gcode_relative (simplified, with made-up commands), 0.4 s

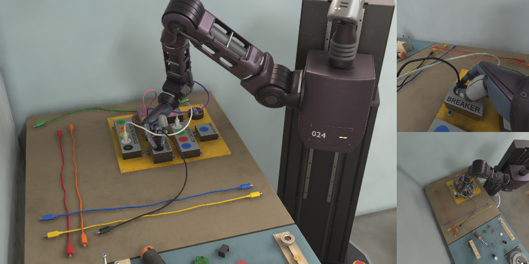R 180 -459 48, 56 32 -76, 51 -86 1, 0, tips 12 32 103, 15 49 105, 5 38 52, -8 36 47, -18 35 43. Base. Camera 1254 -65 829, -81 -21 -55, -24 97 -1

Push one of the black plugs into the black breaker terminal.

G91 G1 X0.5 Y-0.5 Z1.6 A-0.3 B0.1 C15.1 S0.0
